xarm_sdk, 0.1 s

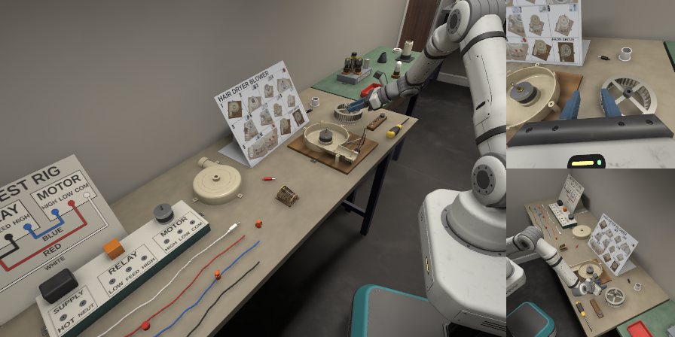R 405 -580 94, 83 -13 -54, -15 -99 0, 38. Base. Camera 395 581 701, 31 -70 -64, -94 -34 -8
arm.set_servo_cartesian([405.2, -580.1, 94.2, 179.7, -57.1, -8.4])
arm.set_gripper_position(296)
base.move(0.0, 0.0, 0.0)

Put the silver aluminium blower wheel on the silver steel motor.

arm.set_servo_cartesian([393.5, -619.4, 89.2, 179.8, -57.1, -16.8])
base.move(-0.2, 0.0, 0.0)
